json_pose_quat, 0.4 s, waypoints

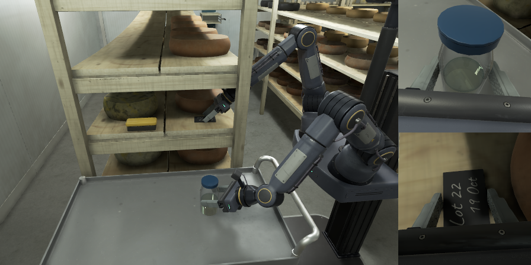R 612 -166 1032, 72 -2 -70, -9 -99 -6, 65. L 645 240 918, 74 -52 -43, -58 -82 0, 68. Camera 752 930 1569, -9 -87 -49, -100 10 0
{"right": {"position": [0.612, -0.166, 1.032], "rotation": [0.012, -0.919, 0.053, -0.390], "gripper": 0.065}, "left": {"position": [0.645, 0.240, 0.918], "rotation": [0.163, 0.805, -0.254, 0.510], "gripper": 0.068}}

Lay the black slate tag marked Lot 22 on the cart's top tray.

{"right": {"position": [0.605, -0.166, 1.040], "rotation": [0.012, -0.920, 0.053, -0.387], "gripper": 0.055}, "left": {"position": [0.646, 0.240, 0.917], "rotation": [0.161, 0.806, -0.255, 0.510], "gripper": 0.058}}
